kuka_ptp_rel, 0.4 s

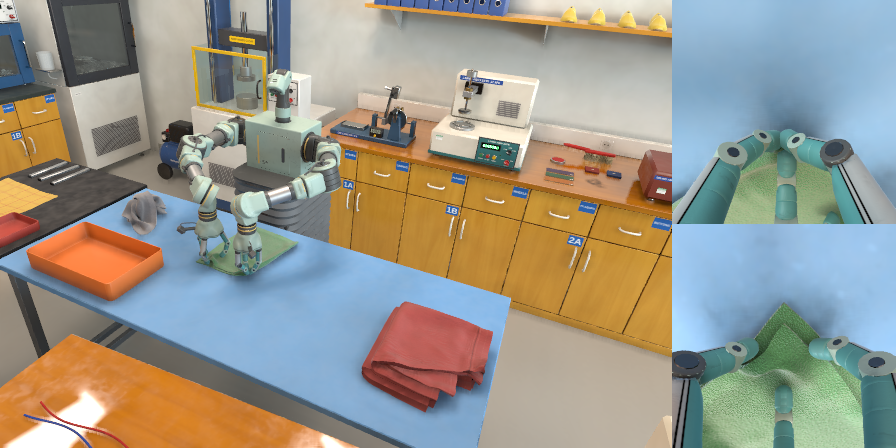R joints 98 -5 -110 54 -99 93 13, 585 54 25, 0 0 -100, -97 -26 0, 53, tips 0 -35 147, 29 17 146, -30 17 146. L joints 100 30 -110 73 -106 92 -2, 609 225 36, 3 0 -100, 97 -26 3, 0, tips 0 3 146, 3 -7 148, -13 -4 142. Torso joints 248. Base. Camera 1624 992 940, -79 -36 -50, -44 90 5

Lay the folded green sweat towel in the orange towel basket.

R: PTP_REL {A1 -0.51, A2 -0.01, A3 -0.10, A4 -0.01, A5 -0.17, A6 -0.46, A7 0.25}
R: GRIP(52.8)
L: GRIP(42.1)
